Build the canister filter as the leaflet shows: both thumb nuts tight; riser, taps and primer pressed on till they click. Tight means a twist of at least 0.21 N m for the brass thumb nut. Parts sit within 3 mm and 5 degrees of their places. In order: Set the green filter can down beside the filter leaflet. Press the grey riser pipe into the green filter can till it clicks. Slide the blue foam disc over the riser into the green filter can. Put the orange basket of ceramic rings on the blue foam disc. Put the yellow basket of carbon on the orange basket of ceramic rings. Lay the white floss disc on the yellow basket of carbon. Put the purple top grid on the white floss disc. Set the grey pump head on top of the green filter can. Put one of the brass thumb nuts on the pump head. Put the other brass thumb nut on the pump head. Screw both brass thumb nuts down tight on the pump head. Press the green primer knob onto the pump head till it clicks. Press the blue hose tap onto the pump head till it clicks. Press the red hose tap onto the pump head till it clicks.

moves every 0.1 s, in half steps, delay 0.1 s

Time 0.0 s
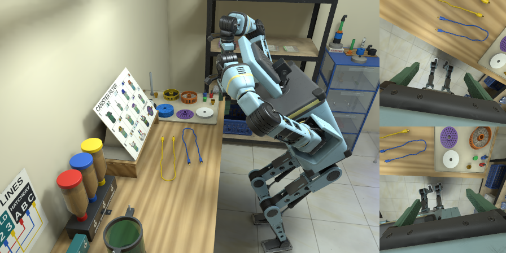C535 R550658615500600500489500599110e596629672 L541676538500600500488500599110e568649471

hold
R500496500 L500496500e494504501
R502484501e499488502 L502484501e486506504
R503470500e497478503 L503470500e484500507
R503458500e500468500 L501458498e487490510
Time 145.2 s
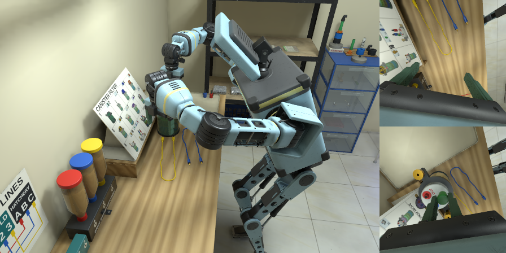C535 R480684592500600500591500459025e529628652 L471679501500600500578500437110e520640443

hold
R500500500
hold
R500500500
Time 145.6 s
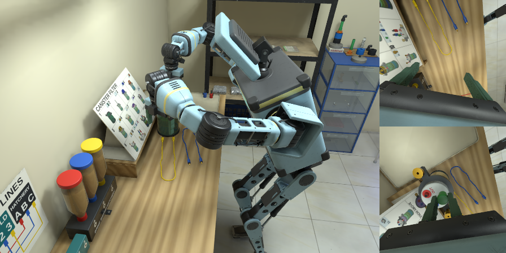C535 R480684591500600500591500459025e529627651 L471679501500600500578500437110e520640443

hold
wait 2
R494512495
R490524490
R493528492
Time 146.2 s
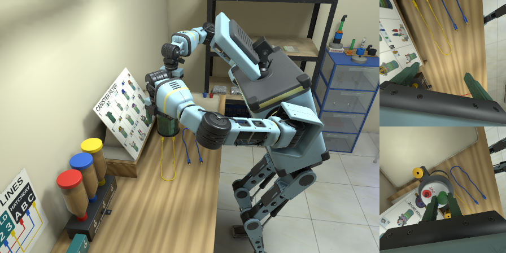C535 R480685591500600500591500459025e528628651 L471679501500600500578500437110e520640443

R497522497
R500520500
R502520501
R502512501
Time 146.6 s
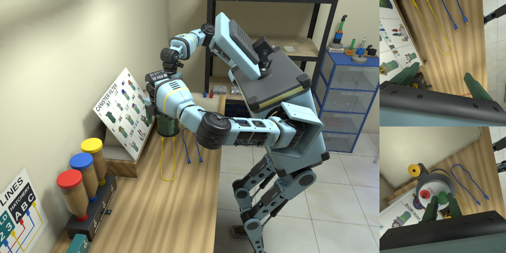C535 R479690590500600500591500459025e527629650 L471679501500600500578500437110e520640443

hold
hold
R502510501
R502516501
R500520503
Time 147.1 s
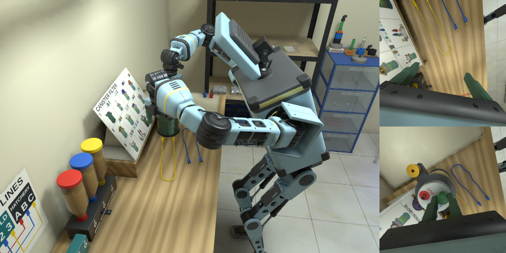C535 R479691590500600500591500459025e527629650 L471679501500600500578500437110e520640443

R500524503
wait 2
R500516503
R500508503
R502502501
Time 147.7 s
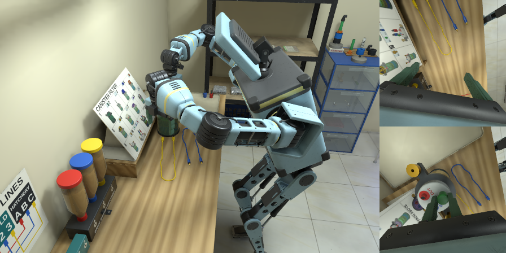C535 R478691590500600500591500459025e527629650 L472679501500600500578500437110e520640443

R502496501
R502494501
hold
hold
hold
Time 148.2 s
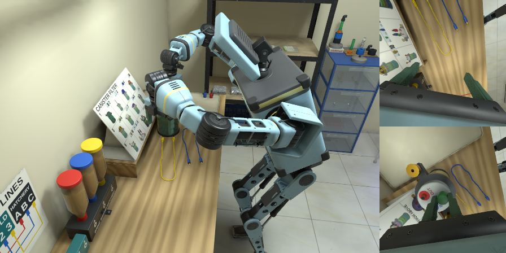C535 R478691590500600500591500460025e527629650 L471679501500600500578500437110e520640443

R502496501500500500510
R502498501
L500500500
hold
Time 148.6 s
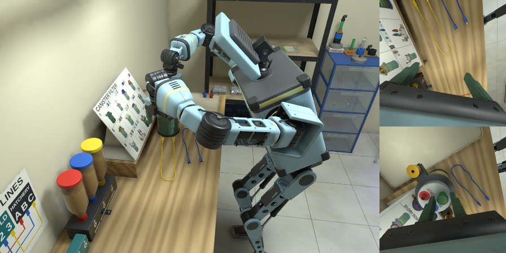C535 R479691590500600500591500460035e527629650 L471679501500600500578500437110e520640443

R499486502
R500470500e503494500
R500466500e503494500
R500474500
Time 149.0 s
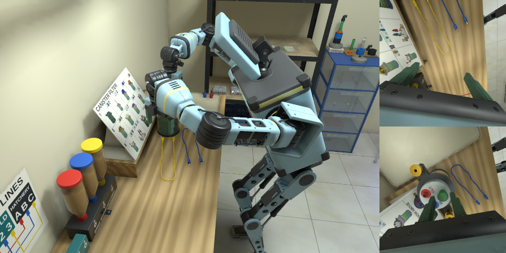C535 R479687590500600500591500460035e527628650 L471679501500600500578500437110e520640443

R500486500
hold
R500500500
hold
R502498504500500500505
R511494524500504500500
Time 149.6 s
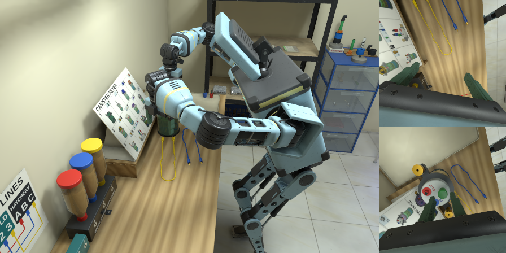C535 R479684590500600500591500460035e528627650 L471679501500600500578500437110e520640443

R524490547500508500500
R538494571500514500500
R547500589500518500500
R550508594500522500500e571544572
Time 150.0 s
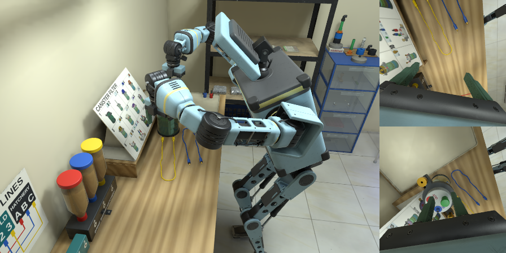C535 R484683600500600500589500454040e535628658 L471679501500600500578500437110e520640443

R549516593501524498500e569558568
R549524593501526498500e572560560
R548528590501528498500e573566553
R548536590501530498500
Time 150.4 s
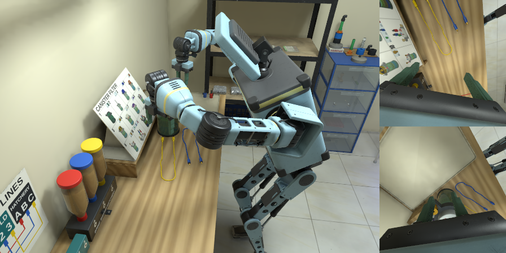C535 R494686620500600500579500439040e551640673 L471679501500600500578500437110e520640443

R547540589500532500500
R545542587500532500500
R545544585501532498500
R545548585501532498500
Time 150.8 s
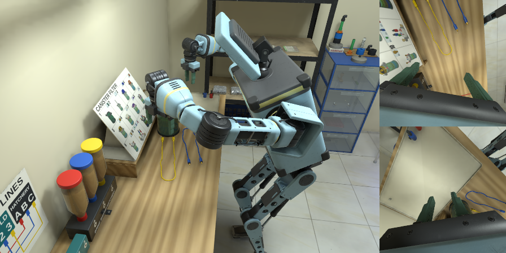C535 R505694640499600499563500422040e568658681 L471679501500600500578500437110e520640443

R545550585501530498500
R543552583503530500500
R543556583503530500500e572554491
R543558583501528498500e576524492
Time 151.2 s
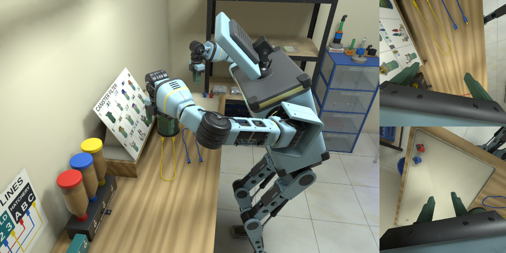C535 R514705658500600499543499410040e583678682 L471679501500600500578500437110e520640443

R543556581501524498500e573506492
R541556577503520500500e564502490
R538556574503518500500e557500489
R529544559502514501500e540498491
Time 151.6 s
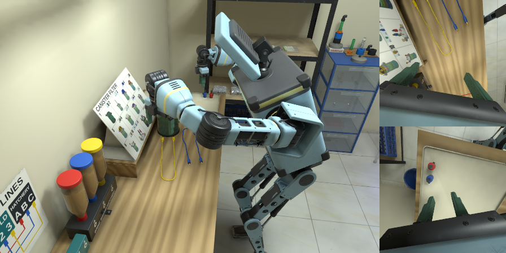C535 R524718675500600499525499403040e599682680 L471679501500600500578500437110e520640443

R522532540500508500500e523504493
R512516520500504500500
R502504507
hold
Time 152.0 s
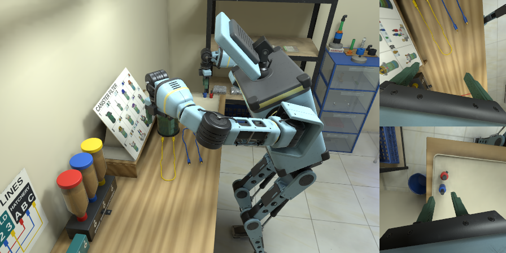C535 R529725685500600499518499402040e605682678 L471679501500600500578500437110e520640443

R498500499
hold
hold
R498514499
R498530499
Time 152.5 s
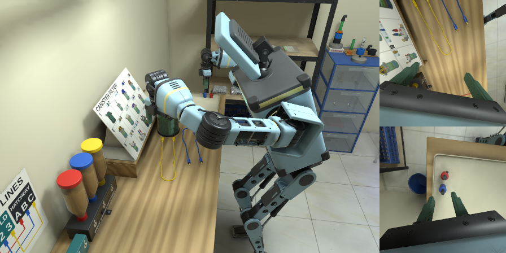C535 R528726685500600499518500402040e605682678 L471679501500600500578500437110e520640443

R500536500
R500534500
R501530498
R501524498
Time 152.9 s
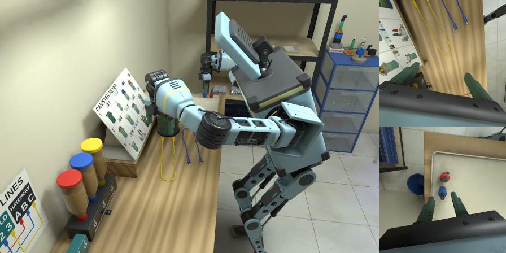C535 R528733685500600499518499402040e605683678 L471679501500600500578500437110e520640443

R500514500
hold
hold
R500500500500500500460
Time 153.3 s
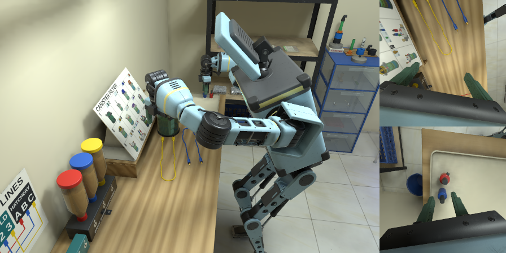C535 R528736684500600499518499402040e606684677 L471679501500600500578500437110e520640443

hold
hold
hold
hold
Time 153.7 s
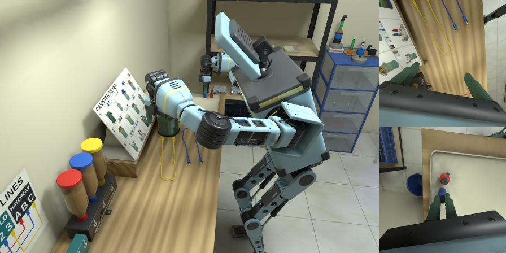C535 R528736684500600499518499402011e606684677 L471679501500600500578500437110e520640443

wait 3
R498472496
R492444488
R481426472
R474418456
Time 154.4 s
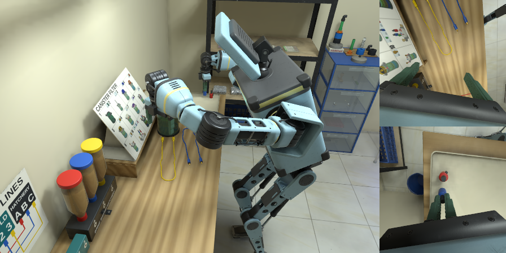C535 R528730683500600500518500402011e605683678 L471679501500600500578500437110e520640443

R465416444
R462418439
R462422436
R460428432
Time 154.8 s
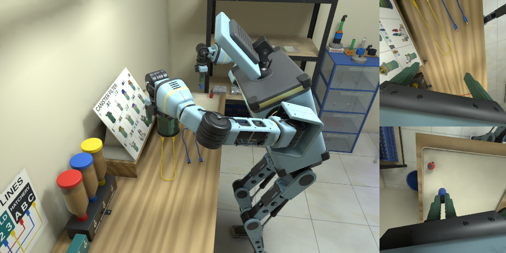C535 R521711672500600500518500402011e595678681 L471679501500600500578500437110e520640443

R457430429
R457434429
R455436425500498500500
R455442425
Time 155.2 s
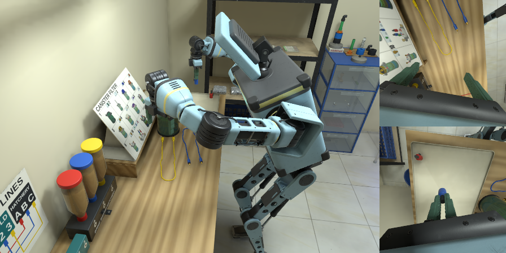C535 R512696657500600500518500402011e579668683 L471679501500600500578500437110e520640443

R453444421
R453446421
R451450420e424442473
R451456417499498502500e424446464
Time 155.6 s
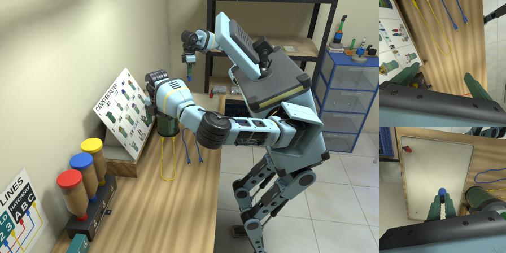C535 R501683639500600501519501402011e562654680 L471679501500600500578500437110e520640443

R448462415e424446457
R446464413e426446451
R448474412e429452445
R447482409e431458439
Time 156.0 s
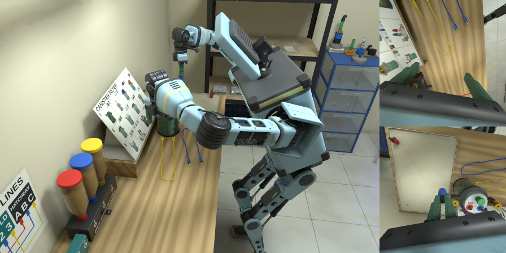C535 R490674621500600501519500402011e545641670 L471679501500600500578500437110e520640443

R446494411e432466435
R444502409e436474433
R448518412
R451530420
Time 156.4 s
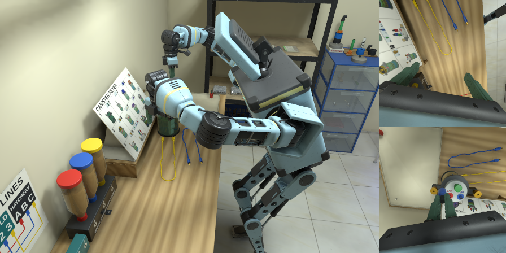C535 R478672600500600500520500402011e530633656 L471679501500600500578500437110e520640443

R462530439499498502500
R477526461
R490516484
R495506496
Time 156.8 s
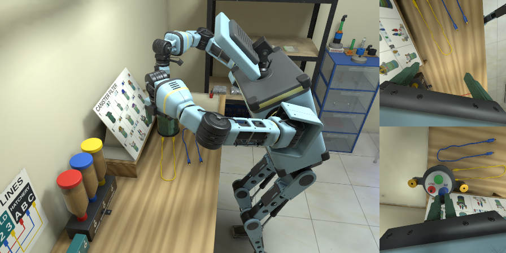C535 R470678586500600500520500402011e520632644 L471679501500600500578500437110e520640443

hold
hold
hold
R493512499
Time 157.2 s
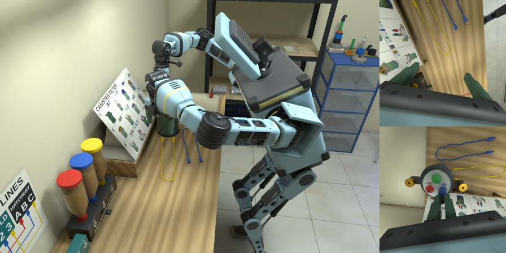C535 R469679586500600500520500402011e520632644 L471679501500600500578500437110e520640443

R485524496e486516492
R487526497
R496522499
R500520500
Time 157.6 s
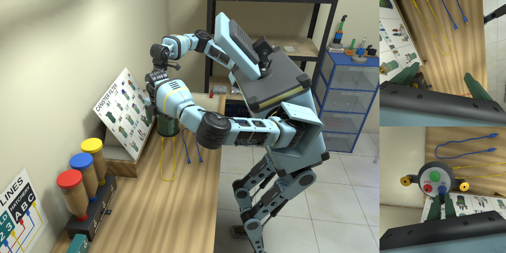C535 R467683585500600500520500402011e518635643 L471679501500600500578500437110e520640443

R502518501
R500510500
R500508500
hold
hold
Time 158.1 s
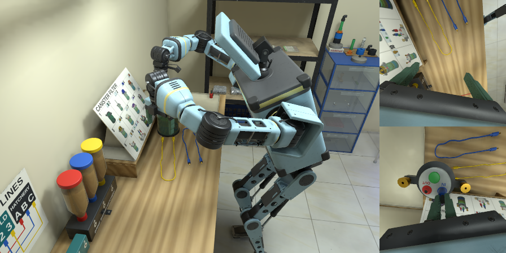C535 R467685585499600500520500402011e518636644 L471679501500600500578500437110e520640443

R500514500
R500522500
R500528500
R500534500
hold
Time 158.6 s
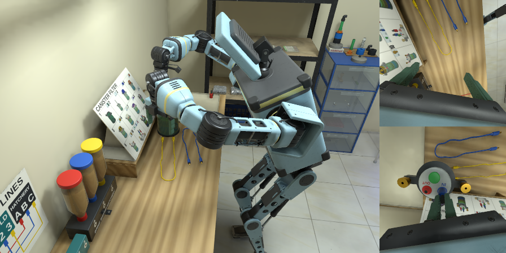C535 R467686585499600500520500402011e518636644 L472679501500600500578500437110e520640443

R500532500
R500522500
R500510500
R500502500
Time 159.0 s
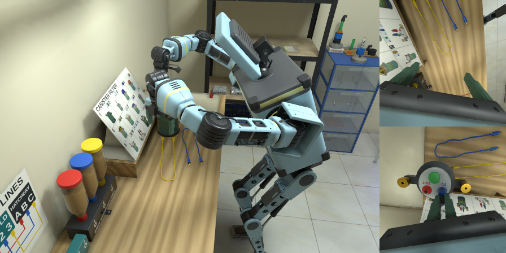C535 R467686585499600500520500402011e518636644 L472679501500600500578500437110e520640443

R500496500
hold
hold
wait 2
R500498500500500500513
